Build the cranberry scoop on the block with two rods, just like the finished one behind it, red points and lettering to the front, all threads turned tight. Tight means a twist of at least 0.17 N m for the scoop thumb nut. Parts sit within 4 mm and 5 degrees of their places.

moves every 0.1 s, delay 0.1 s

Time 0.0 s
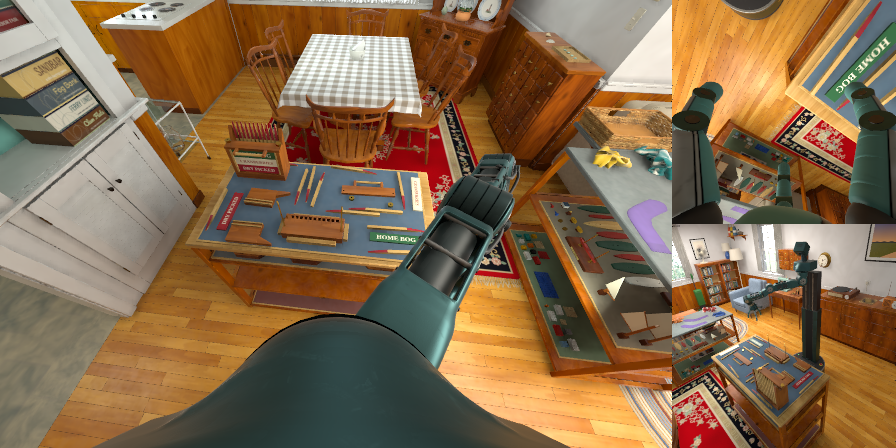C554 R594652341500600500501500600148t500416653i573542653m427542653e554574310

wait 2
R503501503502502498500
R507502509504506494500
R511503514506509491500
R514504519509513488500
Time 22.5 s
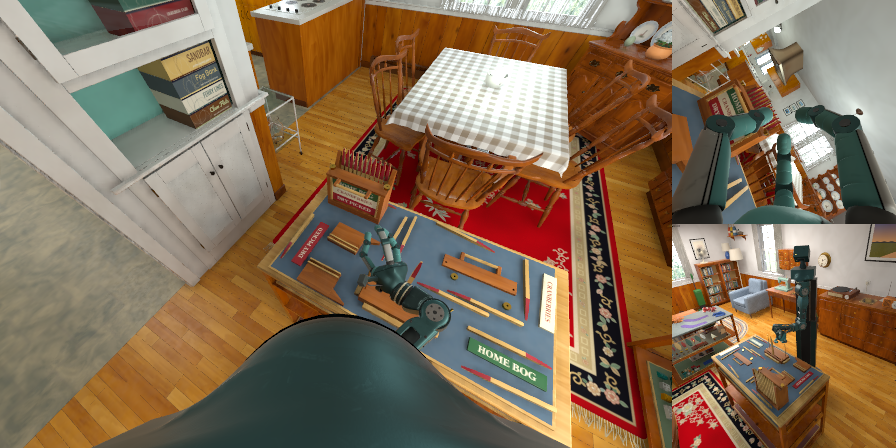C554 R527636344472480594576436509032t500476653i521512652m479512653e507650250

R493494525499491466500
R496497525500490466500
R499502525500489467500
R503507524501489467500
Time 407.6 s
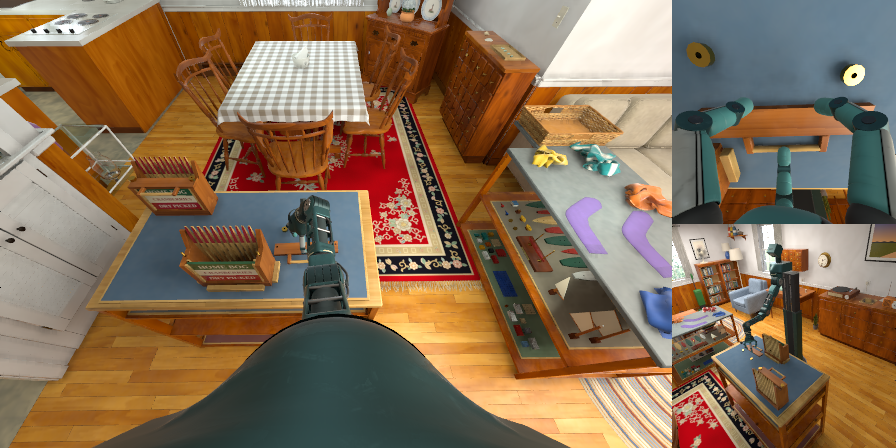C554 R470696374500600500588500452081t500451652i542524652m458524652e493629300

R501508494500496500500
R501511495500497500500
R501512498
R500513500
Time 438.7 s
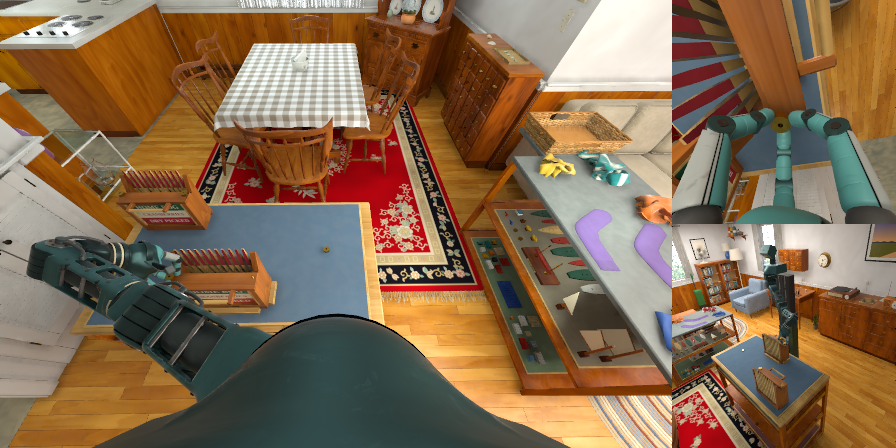C554 R382658318500600507422504437020t500478652i514508652m485509653e428597277

R502500501499485500500t500497500i502501500m500500499
R501501500499470499500t500498500m500500499
R501501499500460498500t500501500m500500499
R500501499500453497500t500503500i500500499
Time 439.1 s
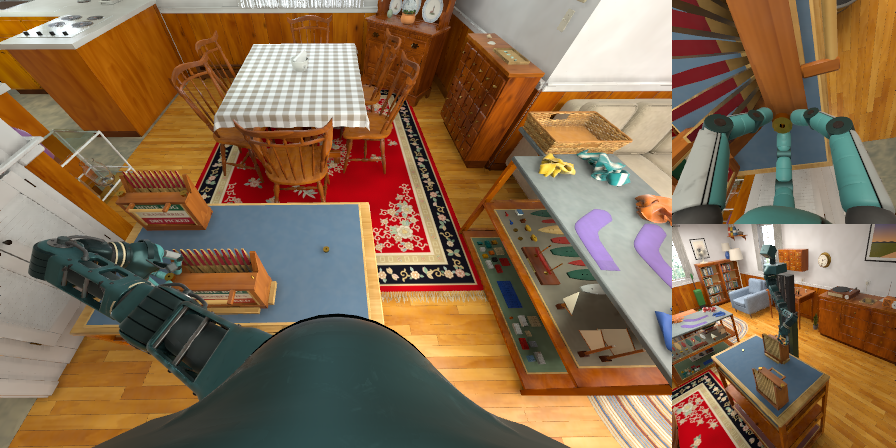C554 R381658318499600505443504418025t500475652i516509652m483510653e433609273

R500500499500449497500t500502500
R501500500500447497500
R501500500501448497500
R501500500501452497500t500501500
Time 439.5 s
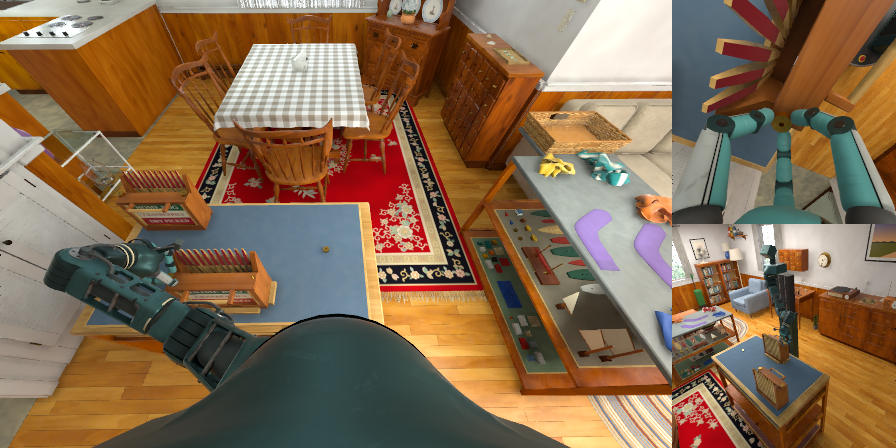C554 R382658318500600505515505401024t500477652i516509651m484509652e442622271

R500500500500458498500t500499500i499499501m502499500
R500500501500468498500i498499501m504498500
R500500500500479499500i502501501
R500500500500498500500m504498500
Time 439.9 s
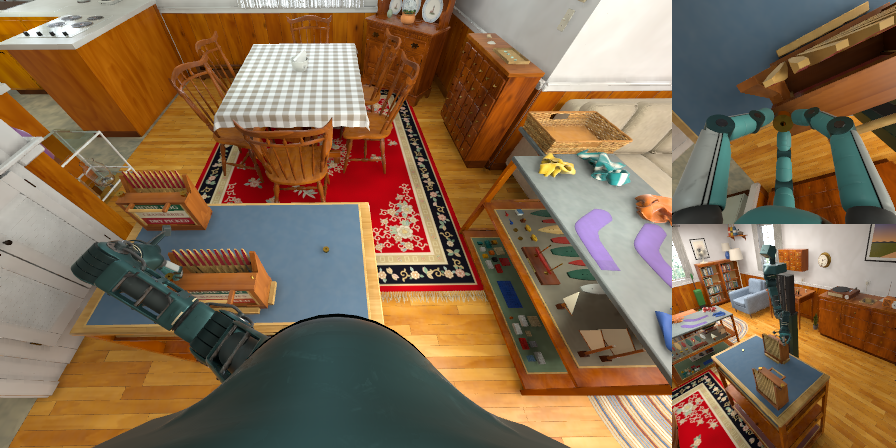C554 R381658318500600506565504424023t500476652i517510653m486508652e447626273

R500500501500515501500t500501500i497498499m501499499
R500500501500529502500t500504499i492496497m505497497
R500500500500539502500t500507497i489493495m509495495
R500500500500547503500t500508497i489494494m511494494
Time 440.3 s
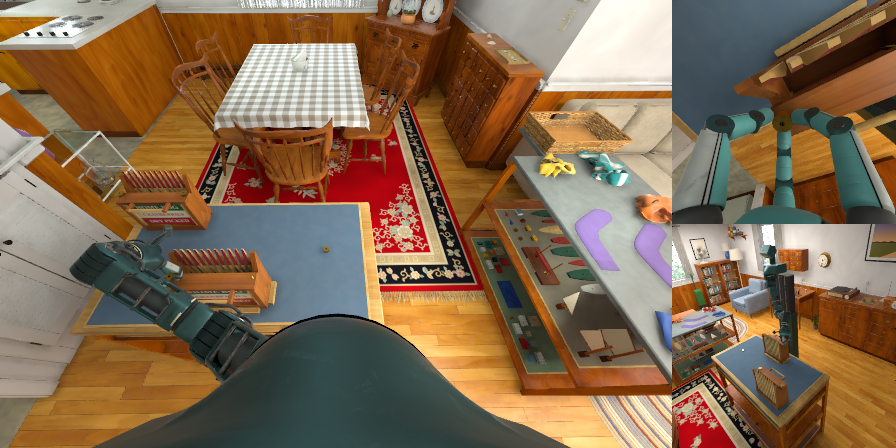C554 R382658318500600506542505410020t500478652i515509652m487508652e444623271

R499500501500552503500i490495495
R500499501500553503500
R501499501500552503500
R501499501500548502500i492495496
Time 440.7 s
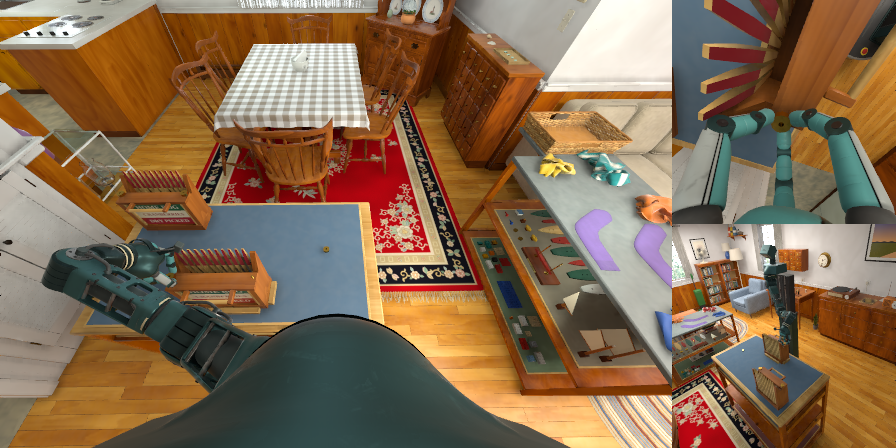C554 R381658318499600505468505405018t500478652i513508651m487508652e435612273

R502499501500542502500t500506498i493496497m509494495
R502499500500533502500t500507497i492495496m510494494
R503499500500524501500
R503499500500513501500m511493494
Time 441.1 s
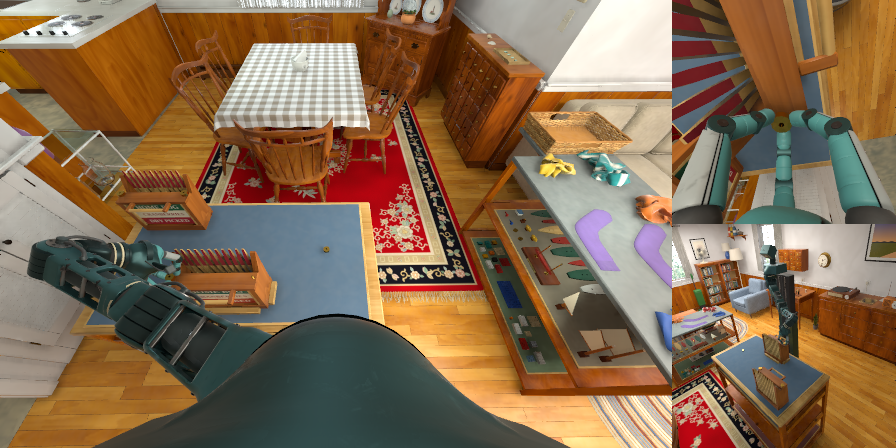C554 R381658318500600506422504437019t500479652i514508651m487508652e428596277

Rt500506498
R502500499499500500500
hold
hold
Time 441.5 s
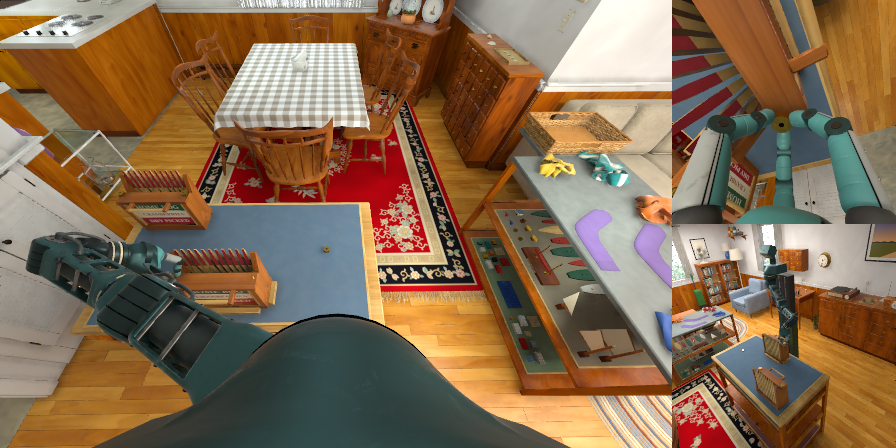C554 R382658318500600506418504443019t500479652i514508651m486508652e427594277

hold
hold
hold
R503500499499491500500t500504498i494497497m508495495
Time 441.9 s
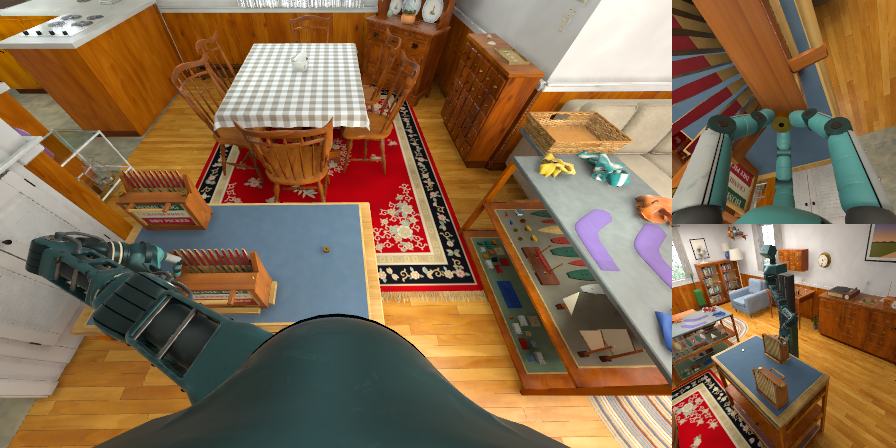C554 R382658318500600506418504443019t500479652i514508651m486508652e427594277

R503500499499480499500t500501499i498499499m502498499
R503500499500469499500t500499500i501500500m499500500
R502500499500461498500t500499500i501501500m499501500
R502500500500453497500t500498500i502501500m499501500
